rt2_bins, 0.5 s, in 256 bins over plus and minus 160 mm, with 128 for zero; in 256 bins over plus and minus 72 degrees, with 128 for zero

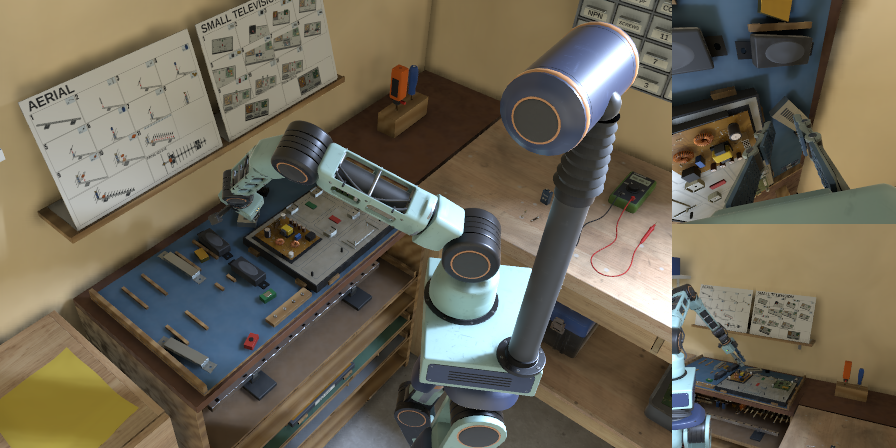R 578 -374 98, 13 -58 -80, 88 -30 36, 35. Base. Camera 173 936 1299, 9 -73 -68, -99 -14 1

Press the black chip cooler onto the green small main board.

0 127 64 121 176 91 72 191 128 128 128
